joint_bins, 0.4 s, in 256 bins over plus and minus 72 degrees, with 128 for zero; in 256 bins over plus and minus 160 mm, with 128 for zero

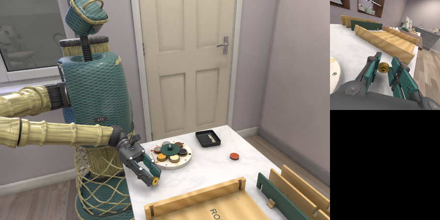R joints 107 22 64 132 12 76 112, 659 133 47, 87 40 -31, 42 -91 0, 29. Torso joints 407. Camera 1235 9 574, -86 28 -43, 33 94 -6

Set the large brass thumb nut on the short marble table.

127 128 127 128 127 128 128 46 128
